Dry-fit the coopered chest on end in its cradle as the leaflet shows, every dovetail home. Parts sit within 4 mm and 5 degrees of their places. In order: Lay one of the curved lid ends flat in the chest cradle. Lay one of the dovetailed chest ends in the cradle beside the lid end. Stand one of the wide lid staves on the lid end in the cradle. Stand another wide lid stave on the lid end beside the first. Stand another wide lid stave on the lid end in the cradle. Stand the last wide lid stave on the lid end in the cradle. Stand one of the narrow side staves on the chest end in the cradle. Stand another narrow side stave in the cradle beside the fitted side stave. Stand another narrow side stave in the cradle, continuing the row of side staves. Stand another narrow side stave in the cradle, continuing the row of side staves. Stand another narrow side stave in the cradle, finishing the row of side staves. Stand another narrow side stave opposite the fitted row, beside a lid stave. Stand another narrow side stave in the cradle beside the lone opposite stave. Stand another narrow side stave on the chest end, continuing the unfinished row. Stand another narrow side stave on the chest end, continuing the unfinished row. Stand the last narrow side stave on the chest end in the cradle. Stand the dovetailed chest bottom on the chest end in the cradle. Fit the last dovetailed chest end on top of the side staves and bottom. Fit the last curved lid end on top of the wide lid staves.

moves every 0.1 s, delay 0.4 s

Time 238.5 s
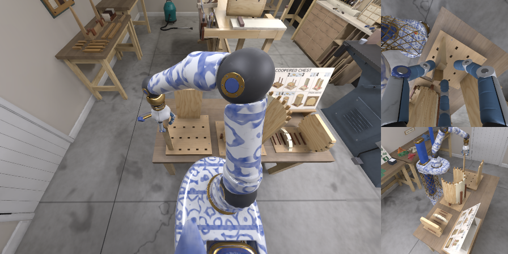C559 R464645340500600500502500600039t500473646i523513647m475515647e521540299 E500558

R500500500t500505500i496498500m504498500
Rt500499500i496498500m504498500
Rt500499500i496497500m504498500
Ri496497500m504498500
Ri496497500m504497500
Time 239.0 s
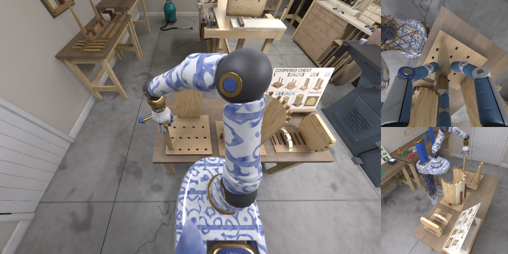C559 R464645340500600500502500600025t500481647i517510647m481511647e521540298 E500558

Ri495497500m504497500
Ri495497500m504497500
Ri495497500m505497500
Ri494497500m505497500
Ri494496499m505497499
